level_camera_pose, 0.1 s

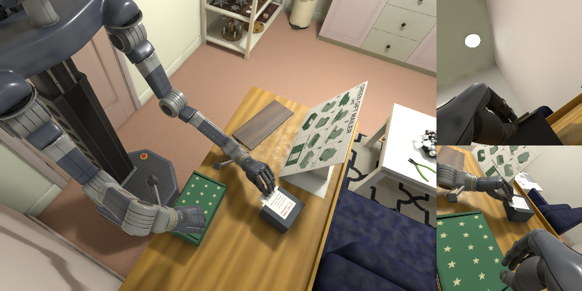R -59 796 231, -2 99 10, 98 0 18, 4, tips 15 37 124, 21 56 125, 4 57 125, -12 57 122, -28 59 109. L 202 852 348, 51 41 -76, -22 91 34, 0, tips 15 -41 124, 20 -53 126, 4 -53 125, -13 -51 122, -27 -50 109. Base. Camera 933, 3 84 54, 100 -3 0
R485699308498599510598500518004t500500500i500500500m500500500r500500500l500500500 L551713337551541424478591534000t500500500i500500500m500500500r500500500l500500500 B500500500

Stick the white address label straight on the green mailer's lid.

R485699308498599510598500518005i500499500 L551713337551541424477591534000t502483493i499512495m500502499r501504498
